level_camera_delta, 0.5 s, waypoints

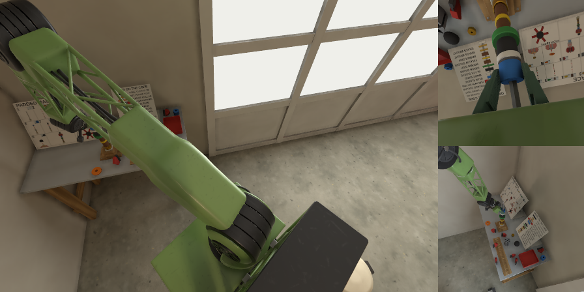R -689 819 753, -16 79 60, -97 0 -26, 40. Base. Camera 1066, 0 80 60, 100 0 0

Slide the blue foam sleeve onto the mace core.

R500500500500500500513 B500500500
